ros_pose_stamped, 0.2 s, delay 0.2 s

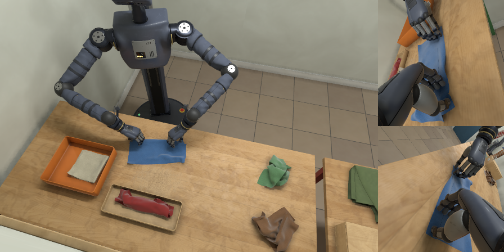R 497 -111 16, 15 -2 -99, 14 99 1, 36, tips 15 21 125, 21 72 126, 4 71 125, -12 72 122, -28 73 109. L 534 121 17, 16 2 -99, -16 99 0, 29, tips 15 -25 124, 21 -68 126, 4 -69 125, -12 -69 121, -28 -72 110. Base. Camera 1196 131 1219, -53 5 -85, 11 99 -1
right_pose: {position: {x: 0.4974, y: -0.1107, z: 0.0161}, orientation: {x: 0.068, y: 0.995, z: -0.003, w: 0.078}}
right_gripper: {position: 0.0358}
right_thumb: {thumb_x: 0.0149, thumb_y: 0.0211, thumb_z: 0.1247}
right_index: {index_x: 0.0209, index_y: 0.0725, index_z: 0.1257}
right_middle: {middle_x: 0.0036, middle_y: 0.0713, middle_z: 0.1254}
right_ring: {ring_x: -0.0122, ring_y: 0.0720, ring_z: 0.1218}
right_little: {little_x: -0.0277, little_y: 0.0733, little_z: 0.1088}
left_pose: {position: {x: 0.5343, y: 0.1212, z: 0.0168}, orientation: {x: -0.079, y: 0.994, z: 0.006, w: 0.080}}
left_gripper: {position: 0.0290}
left_thumb: {thumb_x: 0.0150, thumb_y: -0.0246, thumb_z: 0.1241}
left_index: {index_x: 0.0210, index_y: -0.0683, index_z: 0.1259}
left_middle: {middle_x: 0.0038, middle_y: -0.0688, middle_z: 0.1251}
left_ring: {ring_x: -0.0121, ring_y: -0.0692, ring_z: 0.1214}
left_little: {little_x: -0.0276, little_y: -0.0717, little_z: 0.1095}
base: {forward: 0.0000, left: 0.0000, turn_left: 0.000}

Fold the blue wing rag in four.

right_pose: {position: {x: 0.4986, y: -0.1080, z: 0.0120}, orientation: {x: 0.068, y: 0.995, z: -0.005, w: 0.077}}
right_gripper: {position: 0.0215}
right_thumb: {thumb_x: 0.0148, thumb_y: 0.0279, thumb_z: 0.1247}
right_index: {index_x: 0.0210, index_y: 0.0649, index_z: 0.1257}
right_middle: {middle_x: 0.0037, middle_y: 0.0631, middle_z: 0.1254}
right_ring: {ring_x: -0.0122, ring_y: 0.0638, ring_z: 0.1218}
right_little: {little_x: -0.0278, little_y: 0.0645, little_z: 0.1089}
left_pose: {position: {x: 0.5357, y: 0.1177, z: 0.0134}, orientation: {x: -0.079, y: 0.994, z: 0.008, w: 0.079}}
left_gripper: {position: 0.0147}
left_thumb: {thumb_x: 0.0150, thumb_y: -0.0301, thumb_z: 0.1241}
left_index: {index_x: 0.0210, index_y: -0.0600, index_z: 0.1248}
left_middle: {middle_x: 0.0038, middle_y: -0.0606, middle_z: 0.1251}
left_ring: {ring_x: -0.0121, ring_y: -0.0626, ring_z: 0.1214}
left_little: {little_x: -0.0276, little_y: -0.0635, little_z: 0.1095}
base: {forward: -0.0003, left: 0.0000, turn_left: 0.001}
